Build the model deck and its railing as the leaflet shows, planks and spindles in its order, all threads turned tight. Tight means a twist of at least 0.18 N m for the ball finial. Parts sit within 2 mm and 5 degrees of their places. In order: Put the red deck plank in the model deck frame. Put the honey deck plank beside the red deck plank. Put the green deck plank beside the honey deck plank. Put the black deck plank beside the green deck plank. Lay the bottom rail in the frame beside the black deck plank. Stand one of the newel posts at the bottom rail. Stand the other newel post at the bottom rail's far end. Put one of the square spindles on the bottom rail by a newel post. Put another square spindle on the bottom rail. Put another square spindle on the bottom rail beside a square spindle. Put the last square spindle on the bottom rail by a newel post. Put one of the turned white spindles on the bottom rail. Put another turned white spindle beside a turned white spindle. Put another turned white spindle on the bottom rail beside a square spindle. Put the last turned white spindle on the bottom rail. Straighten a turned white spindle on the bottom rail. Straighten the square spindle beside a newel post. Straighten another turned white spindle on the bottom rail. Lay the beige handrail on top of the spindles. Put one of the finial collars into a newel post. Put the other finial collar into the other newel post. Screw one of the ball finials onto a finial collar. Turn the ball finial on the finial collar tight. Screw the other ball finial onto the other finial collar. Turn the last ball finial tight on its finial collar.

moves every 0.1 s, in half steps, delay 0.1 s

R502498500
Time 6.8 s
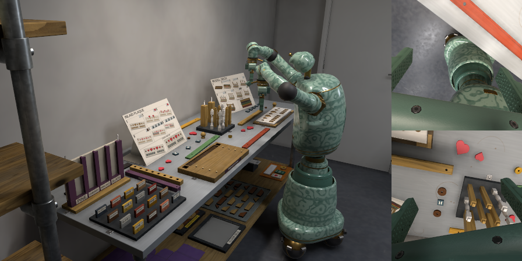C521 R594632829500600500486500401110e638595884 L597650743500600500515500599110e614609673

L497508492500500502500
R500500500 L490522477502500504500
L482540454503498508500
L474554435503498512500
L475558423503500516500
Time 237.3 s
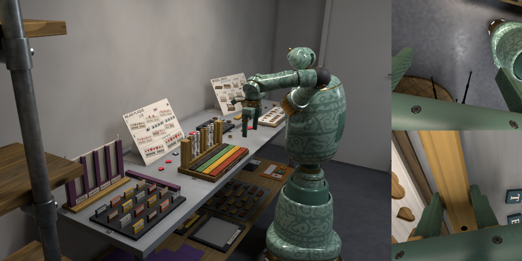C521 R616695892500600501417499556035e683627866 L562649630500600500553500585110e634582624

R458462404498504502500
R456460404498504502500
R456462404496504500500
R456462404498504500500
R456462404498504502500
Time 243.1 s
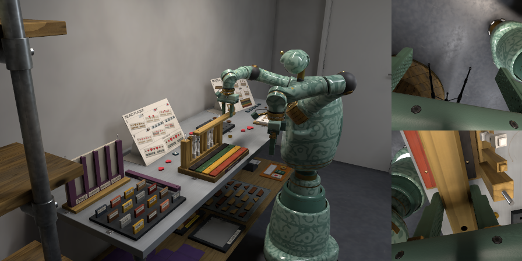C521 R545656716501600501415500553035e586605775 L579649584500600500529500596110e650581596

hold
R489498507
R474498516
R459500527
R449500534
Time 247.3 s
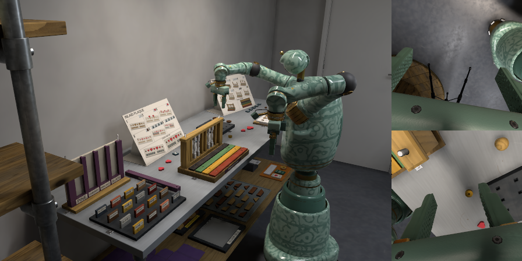C521 R537654759500600500434500575056e593605801 L579649584500600500529500596110e650582596

R529528603502520498500
R529528603502520500500
R529526601500520500500
R529528601500520498500
R529530601500518498500
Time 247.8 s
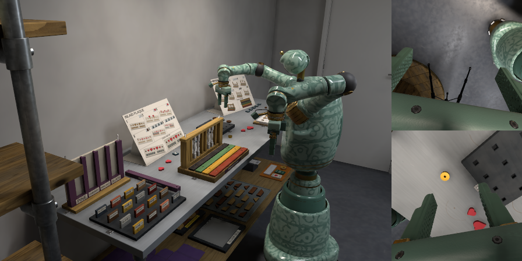C521 R544662787500600500450500587056e605609821 L579649584500600500529500596110e650582596

R529530599500518500500
R529532599502520500500
R527532599502520500500
R527532599500518500500
R527534597500518500500
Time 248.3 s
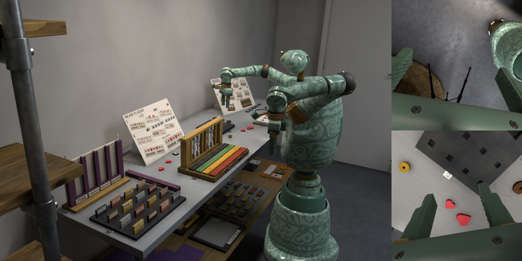C521 R551671815500600500467500594056e619615834 L579649584500600500529500596110e650582596

R527536597502520500500
R527540597502520500500
R527544597500520500500
R528546595500522500500
R526550589502522500500
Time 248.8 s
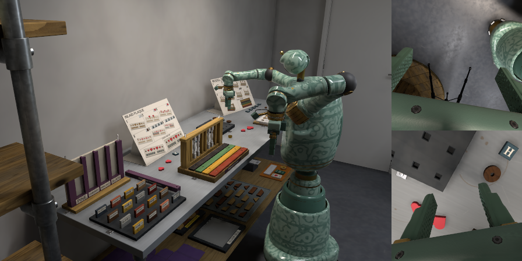C521 R558682841500600499485501599056e629621841 L579649584500600500529500596110e650582596

R523560578502522500500
R518566566502520500500
R512560541502514502500
R505546516502508502500
R502524504
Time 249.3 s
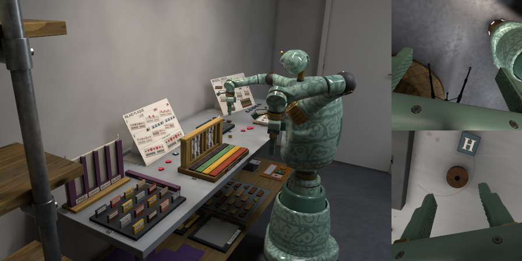C521 R562698859500600500502500600056e631629842 L579649584500600500529500596110e650582596

R498506498
R500500498500500500500
hold
R500500500
R500512500
R500528498
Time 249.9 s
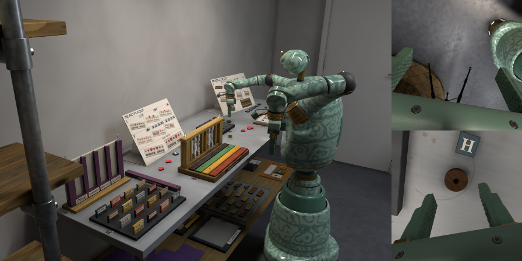C521 R562700859500600500503500600056e631631842 L579649584500600500529500596110e650582596

R500542498
R500548498
R500540498
R500528500
hold
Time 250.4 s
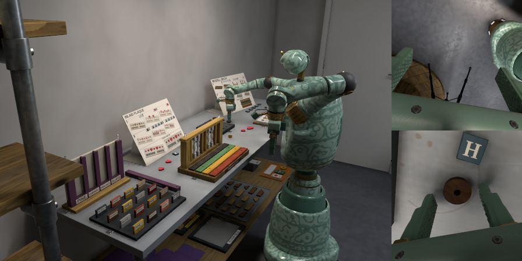C521 R562711858500600500503500600056e629636841 L579649584500600500529500596110e650582596

R502504500
R502500500
hold
R500498500500500500474
hold
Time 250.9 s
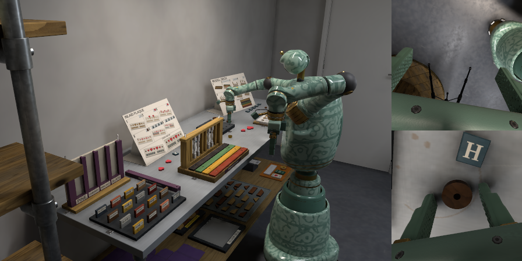C521 R562713859500600500503500600056e629637841 L579649584500600500529500596110e650582596

hold
hold
R502496500
R502480500500500500493
R500462500
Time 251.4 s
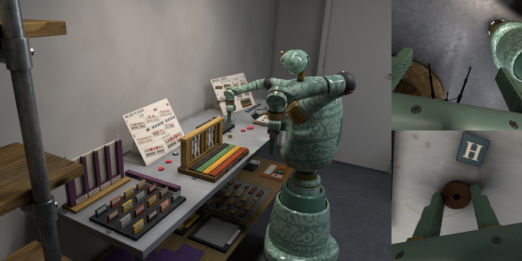C521 R562712859500600500503500600036e629637841 L579649584500600500529500596110e650582596

R500454500
R500458498
R500474498
hold
hold
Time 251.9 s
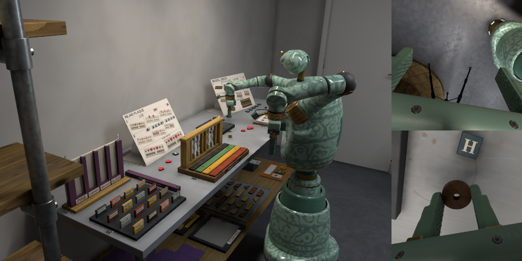C521 R562703858500600500503500600036e631632842 L579649584500600500529500596110e650582596

hold
R500476500500502500500
R500448498500504500500
R499422490500508500500
R496404480500510500500
R493398467500512500500
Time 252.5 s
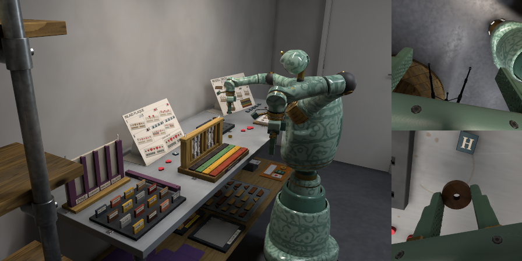C521 R562693858500600500507500600036e632628842 L579649584500600500529500596110e650582596

R490400455500512500500
R487410441498512498500
R484420426498512498500
R482432414500514500500
R480442408500514500500
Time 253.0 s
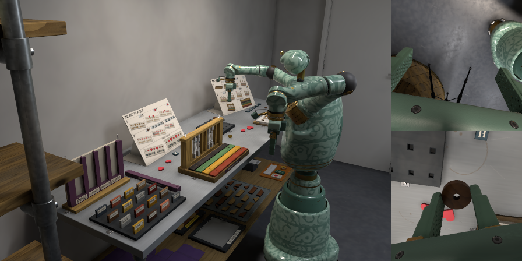C521 R559667844500600500518500598036e632617841 L579649584500600500529500596110e650582596

R479454400498512500500
R477464396498510500500
R477474396498510500500
R477480394498510500500
R478488392500510500500
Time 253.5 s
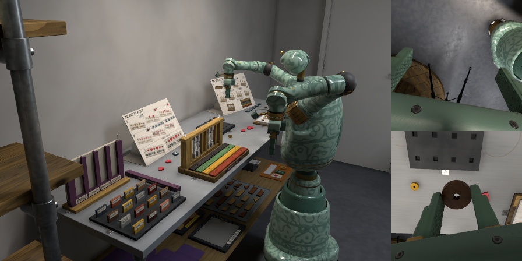C521 R554655817500600500529500596036e623611836 L579649584500600500529500596110e650582596

R478492392500510500500
R477498394498510500500
R478500392498510500500
R478498392498508500500
R479500394500508500500
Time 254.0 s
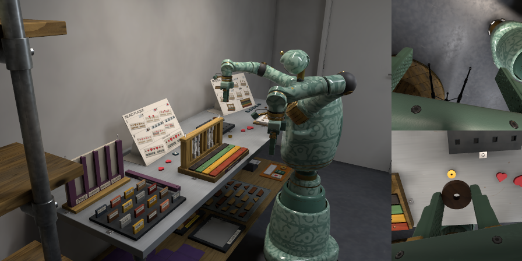C521 R548654787500600500538500592036e609610825 L579649584500600500529500596110e650582596

R479500394500510502500
R478498392498510502500
R478498392498508500500
R477500394500508500500
R477500394500510502500
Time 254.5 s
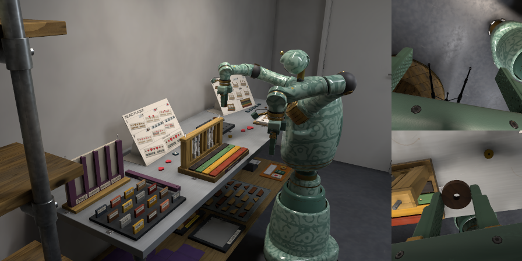C521 R543654757501600500546499589036e594609807 L579649584500600500529500596110e650582596

R479500400498508502500
R485500422498506502500
R489498447500504502500
R494498475
R499498494
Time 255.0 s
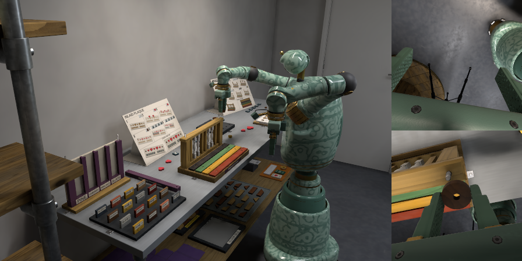C521 R539654733501600500552500585036e586609787 L579649584500600500529500596110e650582596

hold
hold
R489512507
R481524512498500500500
R483526511
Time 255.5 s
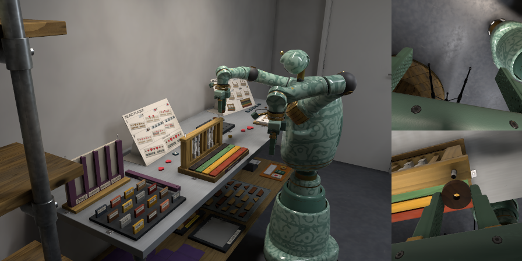C521 R537655733500600500552500585036e586610786 L579649584500600500529500596110e650582596

R491524507
R498518502
R500514500
R500510500
hold
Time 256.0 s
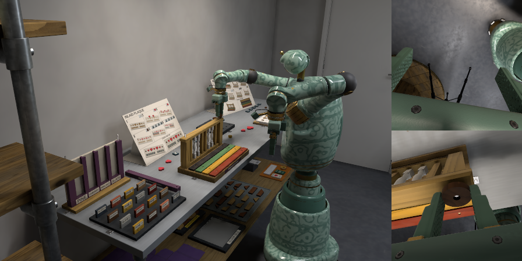C521 R535661734500600499552501585035e585614786 L579649584500600500529500596110e650582596

hold
R500510500
R500518500
R502524500
R502528500
hold
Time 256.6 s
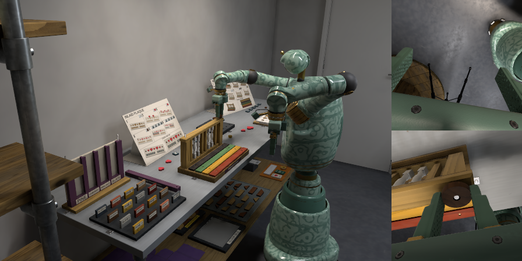C521 R535662734500600499552501585035e585614786 L579649584499600500529500596110e650582596

hold
hold
hold
R500502500
R500498500
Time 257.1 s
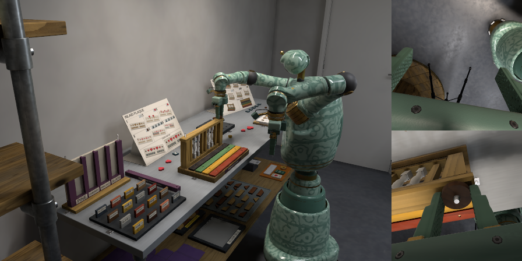C521 R535664734500600499552501585035e585616787 L579649584500600500529500596110e650582596

hold
hold
R502482500
R500468500
R502460498
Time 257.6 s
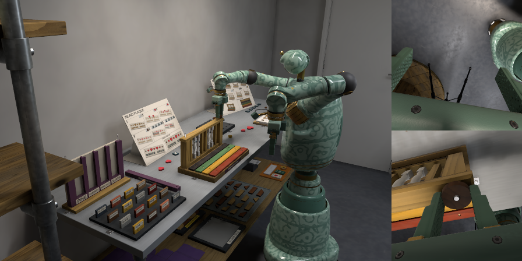C521 R535661734500600499552501585034e585615786 L579649584500600500529500596110e650582597

R506462497
R517472491
R523486486
R517494489
hold
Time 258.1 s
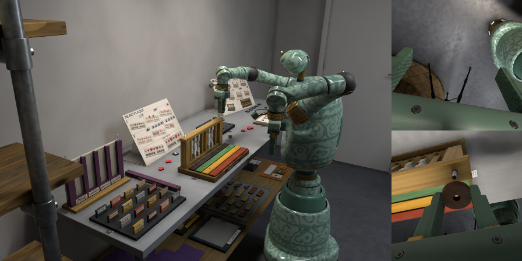C521 R538654732500600499552501585034e586610786 L579649584500600500529500596110e650582596

hold
hold
R496504504496500496500
R491508507495500491500
R485514511493500487500
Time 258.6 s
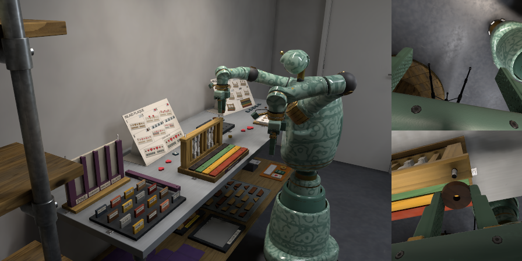C521 R538655732503600497552501585034e586610786 L579649584500600500529500596110e650582596

R483516513491500487500
R487516509493500491500
R495516506496500496500
R500516502
R500514500
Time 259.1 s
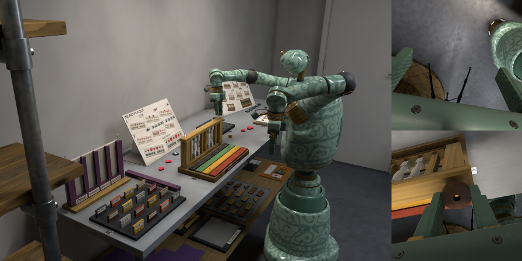C521 R535659735511599492552501585034e585613784 L579649584500600500529500596110e650582596

hold
hold
hold
R502506500
R502512500
R500514500
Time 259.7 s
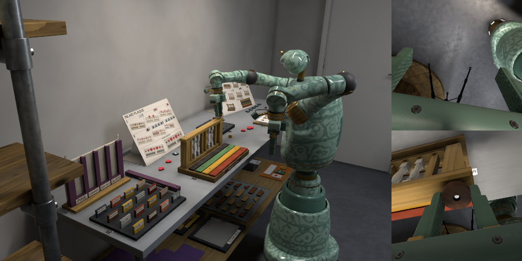C521 R535661734511599492552501585034e584615784 L579649584500600500529500596110e650582596

R500512500
R502508500
hold
hold
hold
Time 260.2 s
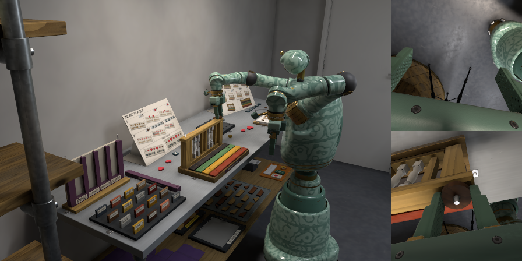C521 R535664735511599492552501585034e584616784 L579649584500600500529500596110e650582596

R500498500500500500514
hold
hold
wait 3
R502476500
R504452504500502500500
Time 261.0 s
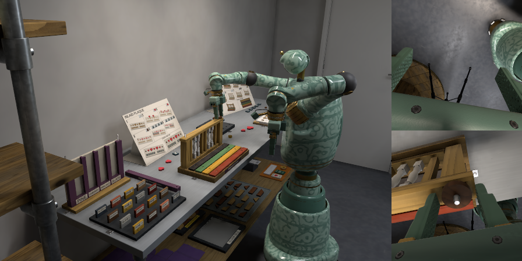C521 R534664735511599492552501585048e584616784 L579649584500600500529500596110e650582596

R512438525502508500500
R521440552504516500508
R533464579504520500500
R542494596502520500500
R545514602502518500500e543520602
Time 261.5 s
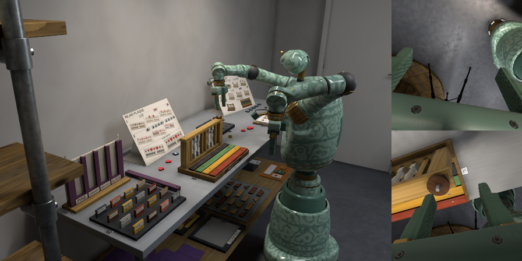C521 R539651745510599493561499579056e589608794 L579649584500600500529500596110e650582596

R545524602504516498500
R543530598504516498500
R544534596502516500500
R543536598502514500500
R543538598504514500500
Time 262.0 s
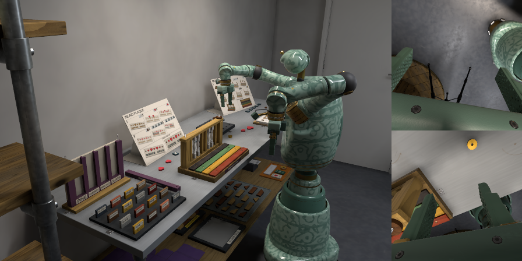C521 R550657772507600494573499569056e602614819 L579649584500600501529500596110e650581596

R542540596504514500500
R542538596504514500500
R542538596504514500500
R542538596502514500500
R542536596502514500500
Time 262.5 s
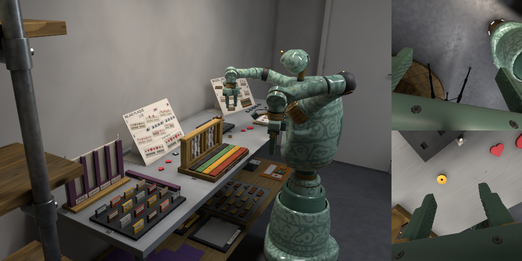C521 R560668799505600496581498558056e620620836 L579649584500600500529500596110e650581596

R542536596504514500500
R544536594504514500500
R544536594504514502500
R544536596504516502500
R541534598502516502500
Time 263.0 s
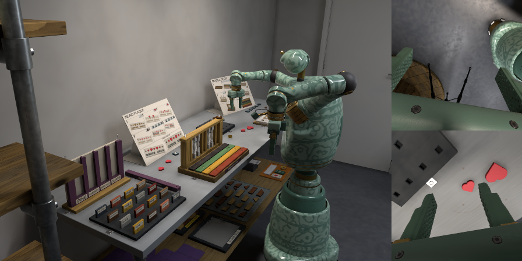C521 R571678826504600497588498547056e639625844 L579649584500600500529500596110e650581596

R541532598502514502500
R542532596504514500500
R542532596504514500500
R542530596504514502500
R544528596504514502500
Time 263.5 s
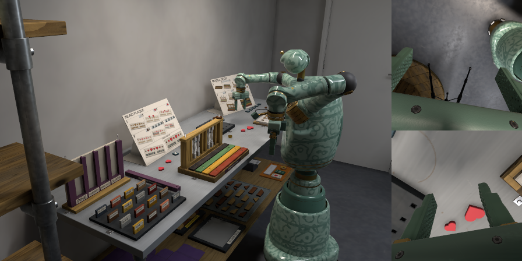C521 R582687853502600498594499534056e653629847 L579649584500600500529500596110e650581596

R540526592502514502500
R530520571502510502500
R522512548504506502500
R510504523502504500500
R503500506
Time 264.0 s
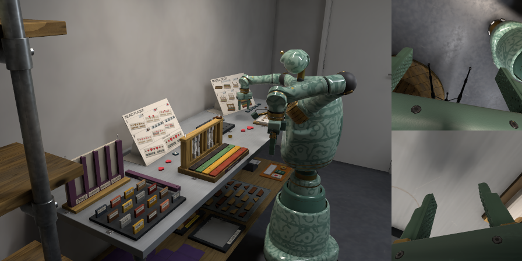C521 R591694874500600500597500524056e657631847 L579649584500600500529500596110e650581596

hold
hold
hold
hold
B501498505
B503493518
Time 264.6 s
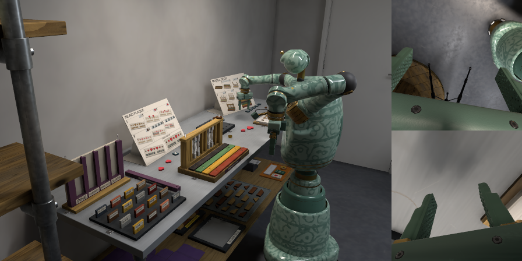C521 R591694875500600500597500523056e657631847 L579649584500600500529500596110e650581596

B505485536
B508478550
B510475557
B510475559
B509478553
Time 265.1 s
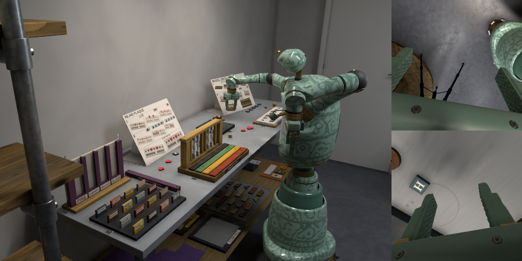C521 R562694872500600500592500539056e636631855 L599648583500600500513500599110e665581605

B506483540
B503491521
hold
hold
hold
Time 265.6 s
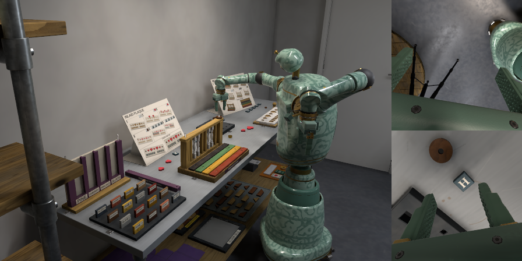C521 R546694868500600500588500548056e617631858 L611649583499600500503500600110e676581614

hold
hold
hold
R498498502
R489500513
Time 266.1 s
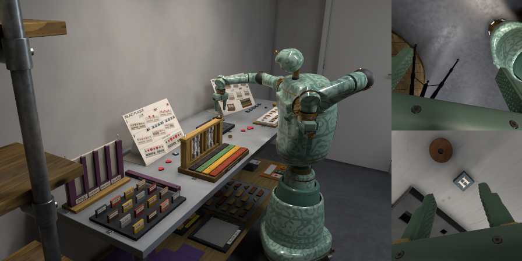C521 R546694868500600500588500547056e617631858 L611649583500600500503500600110e676581614

R478502526
R465508537
R458518544
R471526532
R489528513
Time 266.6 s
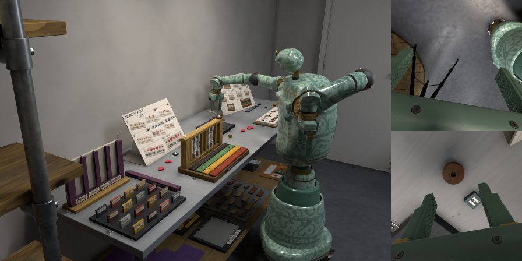C521 R538697876501600499588500547056e607632854 L610649583500600500503500600110e676581614

R500518504502500502500
hold
hold
hold
hold
R500514498
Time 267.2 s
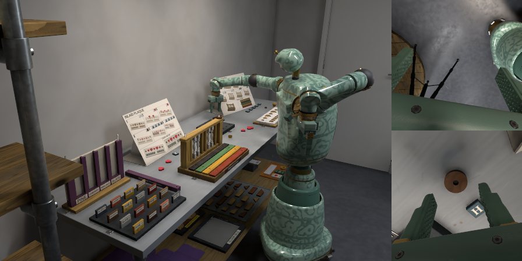C521 R537700877500600500588500547056e605634853 L610649583500600500503500600110e676581614

R498528496
R498542498
R500548498
R500542498
R500526500
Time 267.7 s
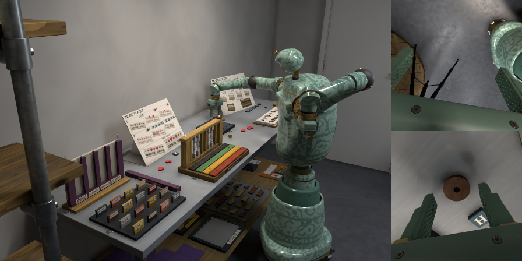C521 R537707876500600500588500547056e603638851 L610649583500600500503500600110e676581614

R500512500
hold
hold
hold
R502500500500500500474
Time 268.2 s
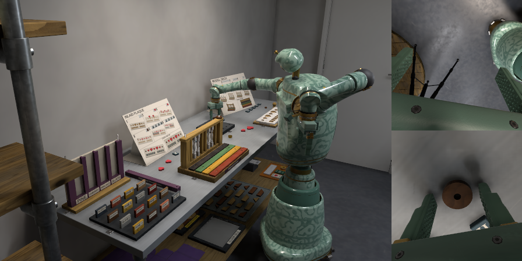C521 R537713876500600500588500547056e602640851 L610649583500600500503500600110e676581614

hold
hold
R500498500
R500488500
R500470500502500500492
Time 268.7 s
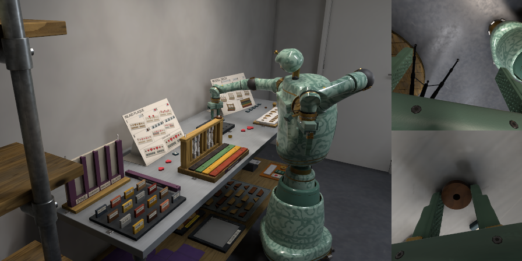C521 R537712876500600500588500547037e602640851 L610649583500600500503500600110e676581614

R500456500
R500452500
R500464500
R502484500
hold
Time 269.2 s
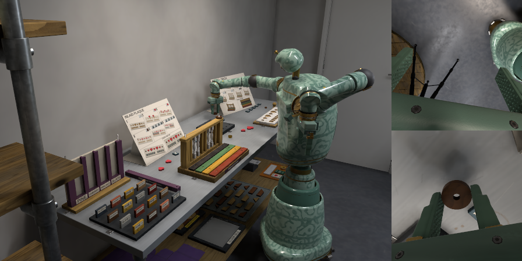C521 R537703876500600501588500547037e604635852 L611649583500600500503500600110e676581614

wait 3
R500500500
hold
hold
R498492482500496500500
R494482459498490500500
R490472435498486500500
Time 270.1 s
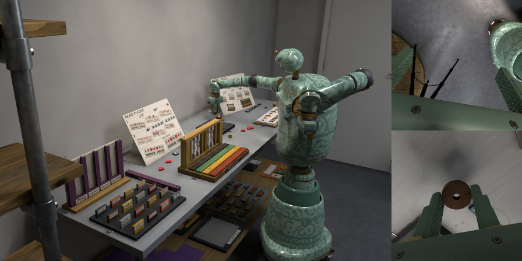C521 R537702874500600501587500549037e605635853 L610649583500600500503500600110e676581614

R487464417500482500500
R486460406500478500500
R486460404498478500500
R486460404498478500500
R484460404498478498500
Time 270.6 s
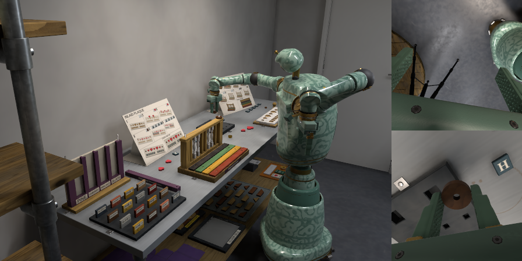C521 R534692850499600501576500565037e606631854 L611649583500600500503500600110e676581614

R484458404498480498500
R485458402498478500500
R486460404500478500500
R486460404500480500500e462476477
R486460404498480500500
